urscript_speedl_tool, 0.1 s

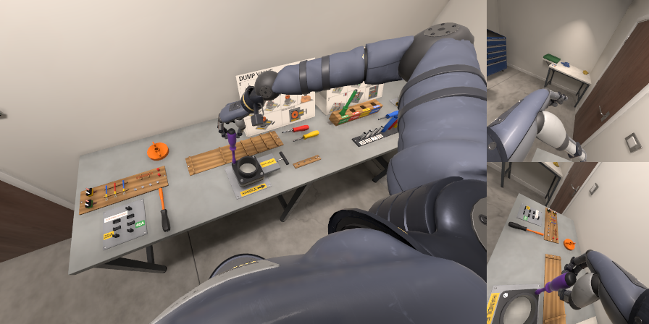R -40 492 432, -1 100 2, -99 -1 13, 20, tips 15 27 124, 24 65 126, 6 59 124, -10 43 56, -22 42 51. L -506 151 99, -65 54 53, 63 0 78, 96, tips 15 12 123, 21 -106 124, 4 -106 125, -13 -107 122, -28 -104 102. Base. Head -22 57. Camera 1614, 0 84 54, 100 0 0

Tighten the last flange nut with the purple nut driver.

speedl(in_tool([-0.001, 0.007, 0.004, -0.05, 0.00, -1.00]), a=5) # right
rq_move(242) # right
set_thumb([0.000, 0.000, 0.000]) # right
set_index([0.000, 0.000, 0.000]) # right
set_middle([0.000, 0.000, 0.000]) # right
set_ring([0.000, 0.000, 0.000]) # right
set_little([0.000, 0.000, 0.000]) # right
speedl(in_tool([0.000, 0.000, 0.000, 0.00, 0.00, 0.00]), a=5) # left
rq_move(0) # left
set_thumb([0.000, 0.000, 0.000]) # left
set_index([0.000, 0.000, 0.000]) # left
set_middle([0.000, 0.000, 0.000]) # left
set_ring([0.000, 0.000, 0.000]) # left
set_little([0.000, 0.000, 0.000]) # left
set_base([0.000, 0.000, 0.00])
set_head([0.00, 0.00])
